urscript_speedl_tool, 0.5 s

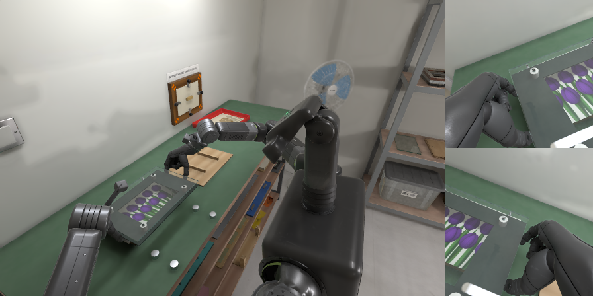R -177 565 760, -15 93 -34, -88 3 47, 46, tips 13 5 124, 14 87 125, 7 44 73, -10 40 65, -21 39 59. L -321 567 485, 19 93 33, 89 -2 -46, 46, tips 12 -5 124, 14 -88 125, 6 -44 73, -10 -40 65, -21 -39 58. Base. Camera 652, 1 50 87, 100 -1 0

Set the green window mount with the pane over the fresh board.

speedl(in_tool([-0.007, 0.093, 0.014, 0.00, 0.01, -0.01]), a=5) # right
rq_move(132) # right
set_thumb([0.000, 0.000, 0.000]) # right
set_index([0.000, 0.000, 0.000]) # right
set_middle([0.000, 0.000, 0.000]) # right
set_ring([0.000, 0.000, 0.000]) # right
set_little([0.000, 0.000, 0.000]) # right
speedl(in_tool([-0.006, -0.088, 0.016, 0.00, 0.01, -0.02]), a=5) # left
rq_move(134) # left
set_thumb([0.000, 0.000, 0.000]) # left
set_index([0.000, 0.000, 0.000]) # left
set_middle([0.000, 0.000, 0.000]) # left
set_ring([0.000, 0.000, 0.000]) # left
set_little([0.000, 0.000, 0.000]) # left
set_base([0.000, 0.000, 0.000])
